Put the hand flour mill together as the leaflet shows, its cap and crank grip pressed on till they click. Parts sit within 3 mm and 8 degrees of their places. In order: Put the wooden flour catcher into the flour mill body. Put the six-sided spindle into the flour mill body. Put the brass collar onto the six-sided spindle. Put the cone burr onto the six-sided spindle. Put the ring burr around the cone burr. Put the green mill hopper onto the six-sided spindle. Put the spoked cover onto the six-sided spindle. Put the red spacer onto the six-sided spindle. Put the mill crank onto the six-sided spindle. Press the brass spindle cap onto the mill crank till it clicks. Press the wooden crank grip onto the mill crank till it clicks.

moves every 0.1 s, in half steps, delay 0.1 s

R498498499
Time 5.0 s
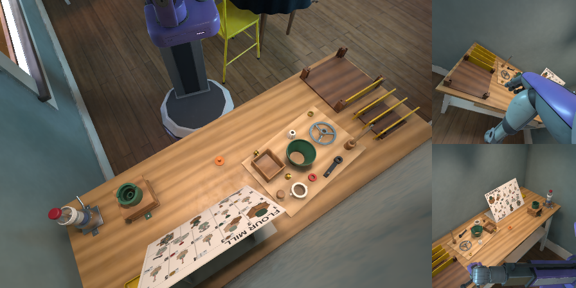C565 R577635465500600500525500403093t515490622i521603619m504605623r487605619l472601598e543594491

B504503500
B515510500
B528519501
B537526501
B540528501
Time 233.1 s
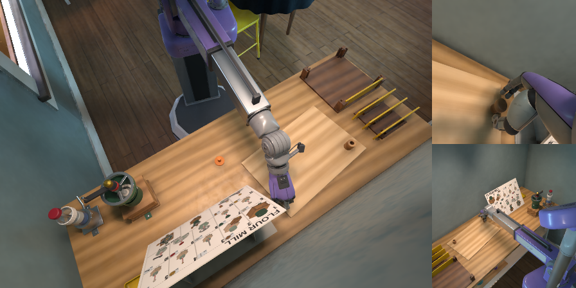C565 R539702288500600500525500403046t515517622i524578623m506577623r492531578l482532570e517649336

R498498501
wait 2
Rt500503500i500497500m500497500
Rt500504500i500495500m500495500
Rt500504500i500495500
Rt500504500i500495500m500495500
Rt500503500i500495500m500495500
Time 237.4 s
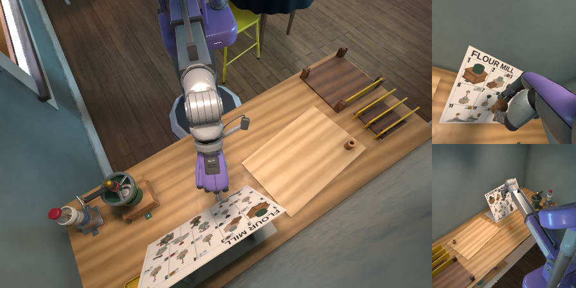C565 R482647283500600500506500400020t514527622i524561623m506564623r492528564l483531557e471603334

R384478491500512500500
R384478491498512501500
R384478493499512502500t505525490m499486494
R383478494501512502500
R384478491500512500500
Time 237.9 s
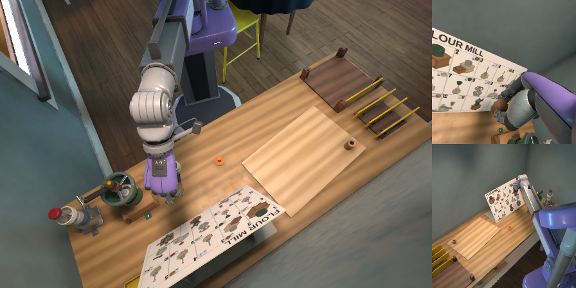C565 R456643280500600500496500400020t514527622i524561623m506564623r492528564l483531557e453599333

R383478489500512500500
R386478491501512502500
R384478491501512502500
R386478493498512501500
R384478493498512501500
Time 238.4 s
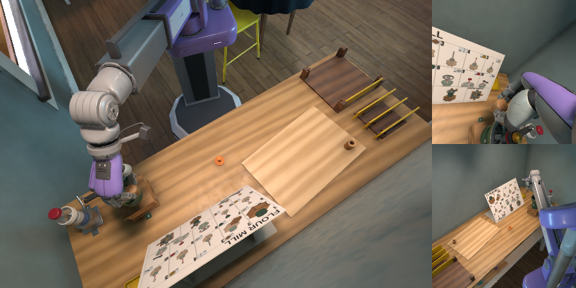C565 R428638278500600500486500401020t516527622i524561623m506563623r492528564l483531557e431595330

R384478493500512500500
R384478491501512502500
R388478492501512502500
R401484493499510502500
R433502497498506501500
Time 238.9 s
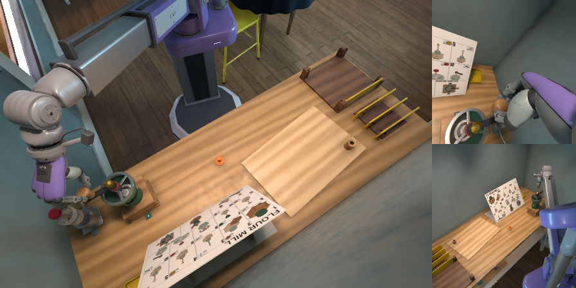C565 R396633275500600500475500403020t516527622i524561623m506563623r492528564l483531557e404589326

R467518498
R490516501500502500500t502526490m500487494
R499506502
hold
R501498502
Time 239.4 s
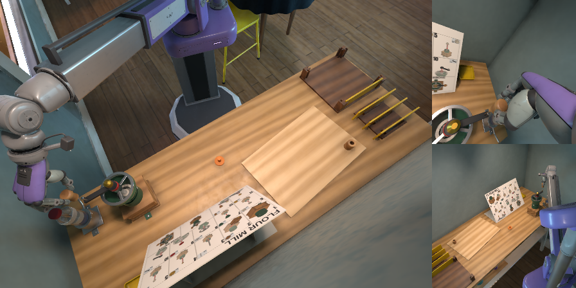C565 R390635275501600500473500404020t515527622i524561623m507563623r492528564l483531557e401592326

hold
hold
hold
R503500503
hold
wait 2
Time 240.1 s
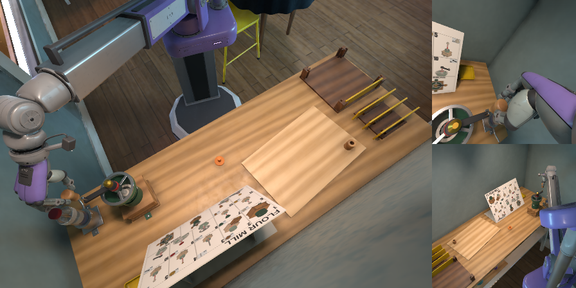C565 R390635275500600500473500404020t515527622i524561623m507563623r492528564l483531557e401592326

hold
R501502502
R499506504
R499510504
R499510504
R499510502
R499510502
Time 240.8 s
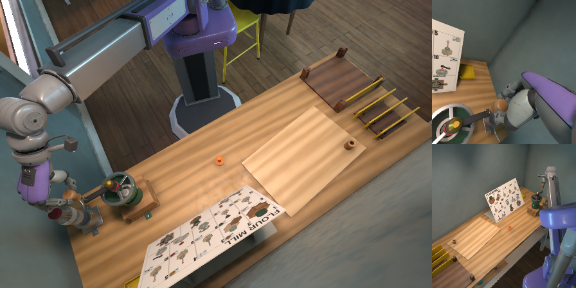C565 R390637275500600500473500404020t515527622i524561623m507563623r492528564l483531557e401594326

R499510504
R499510504
R499510504
R499510502
R501510502
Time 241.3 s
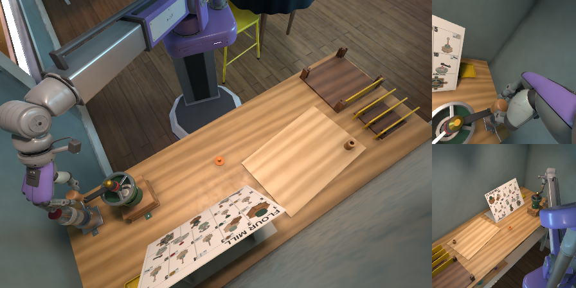C565 R389641276500600500473500404020t515527622i524561623m507563623r492528564l483531557e401597327

R501510502
R501510502
R501510502
R501510502
R501510502
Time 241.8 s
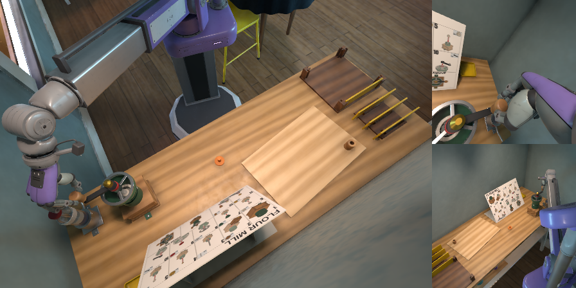C565 R389644276500600500473500404020t515527622i524561623m507563623r492528564l483531557e401600327

R501510502
R501510502
R501510502
R499510502
R499510502
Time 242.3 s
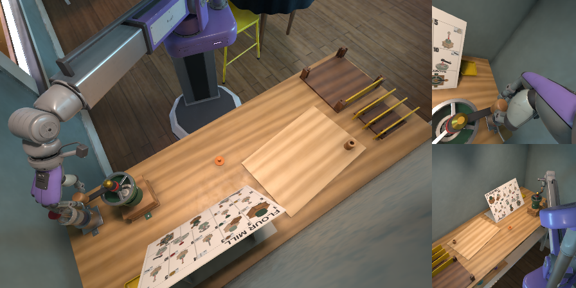C565 R389647275500600500473500404020t515527622i524561623m507563623r492528564l483531557e401602327

R501508502
R501498502
hold
hold
hold
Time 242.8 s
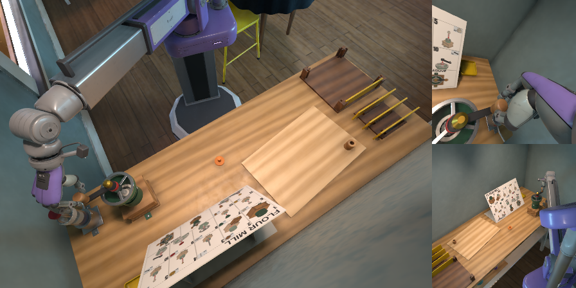C565 R389647276500600500473500404020t515527622i524561623m507563623r492528564l483531557e401603327

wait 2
R501504502
R501508502
R501512502t504526490
R501514502
R501518502
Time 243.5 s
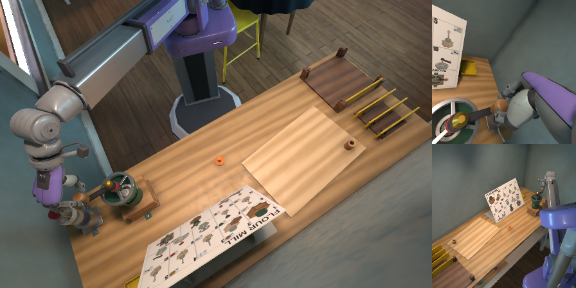C565 R389648276500600500473500404020t515527622i524561623m507564623r492528564l483531557e401603327

R500520500
R502520499
Rt503525491
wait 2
R502512501
R502506501
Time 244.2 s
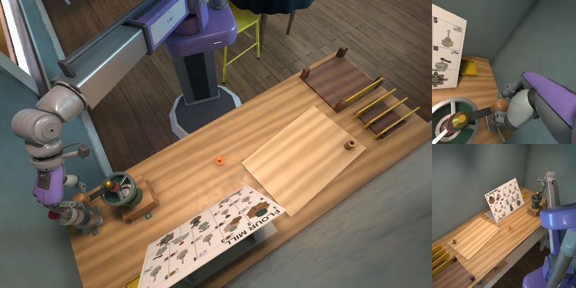C565 R389648276500600499473500404020t514528621i524561623m507564623r492528564l483531557e401604327

R502500501
R502494501
R505488503
R505484505
R505486505
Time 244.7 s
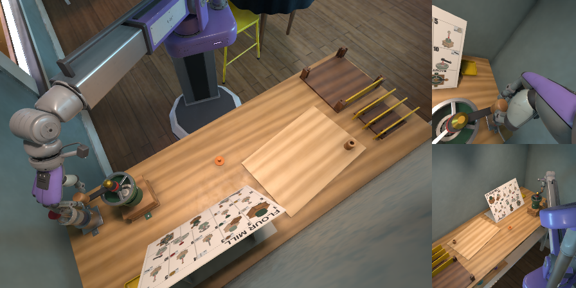C565 R390647276501600500473500404020t514527622i524561623m507564623r492528564l483531557e401602327

hold
R501496502
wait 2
R498500501
R497504497t503526490m499488495
R497506495
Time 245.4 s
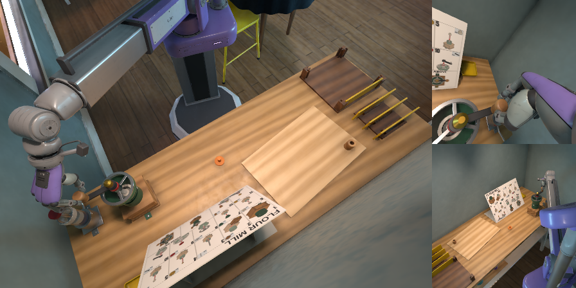C565 R390646276500600500473500404020t515527622i524561623m507563623r492528564l483531557e401601327

R497508495
hold
hold
hold
Rt503520493i498492498m499490496
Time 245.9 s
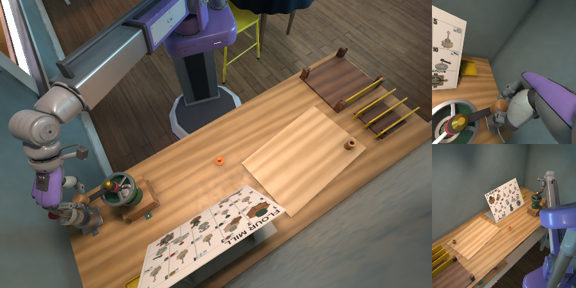C565 R389647275501600500473500404020t514527622i524561623m507564623r492528564l483531557e401603326

R501500504t501507498i499497499m500497499r500500499
Rt500499500i500501500m500501500r500500501
R502498506r499500500
Rt500499500r500500499
R502496506t500499500i500501500m500500499r500500499
R501484504t500497500i500502501m500503500
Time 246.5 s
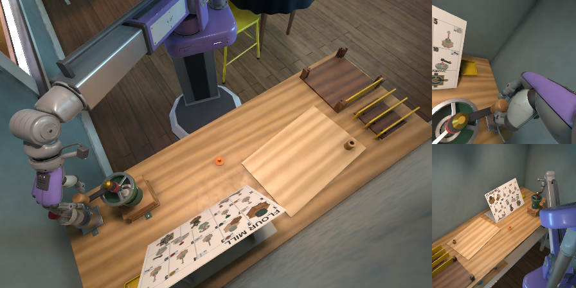C565 R390647275500600500473500404024t514525622i524563623m506566623r492528565l483531557e401603326

R502468506t501494500i500508500m500507500r500500503l500500503
R504448514t501492500i499512500m500510500l500500505
R508440529t501491500i499513500m500510500r499502509l500499507
R517450558t501490500i500512499m500510500l500501508
R524464583t501490500i500510499m500510500r499501504l500501505
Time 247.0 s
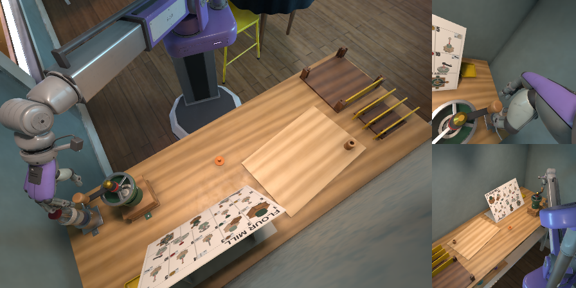C565 R391638279500600500473500404045t514516622i523576624m507577623r492529571l483530562e403593332

R530474598t500494500m500507500r500501503l500501503
R530476600t500498500i500504500r500501503l500501502
R526480592l500501502
R523482581r500501502l500501504
R518486561
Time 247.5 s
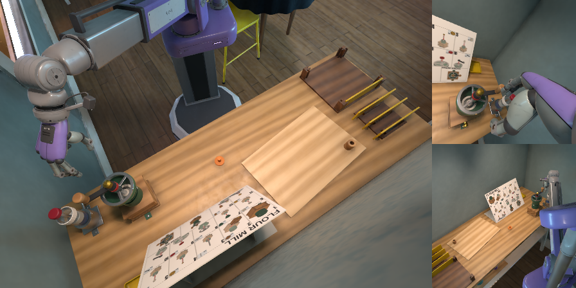C565 R397632300500600499473499404061t515510622i524585623m507585623r492531577l482532567e408591350

R513488542
R506494523
hold
hold
hold
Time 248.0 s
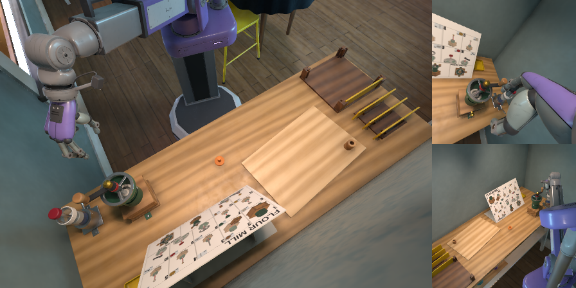C565 R400630309500600500473500404060t515510622i524585623m507585623r492532578l482532570e411589359

hold
hold
hold
hold
hold
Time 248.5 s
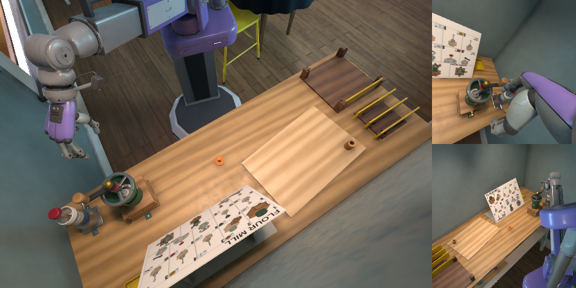C565 R400630309500600500473500404060t515510622i524585623m507585623r492532578l482532570e411589359

hold
hold
hold
hold
hold
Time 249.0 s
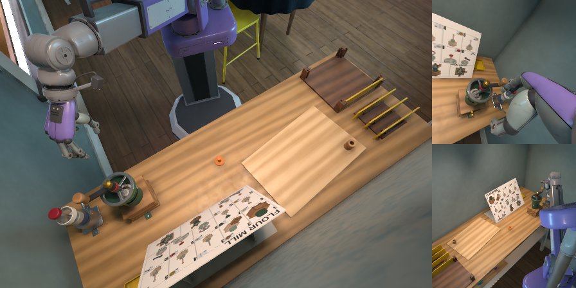C565 R400630309500600500473500404060t515510622i524585623m507585623r492532578l482532570e411589359

done
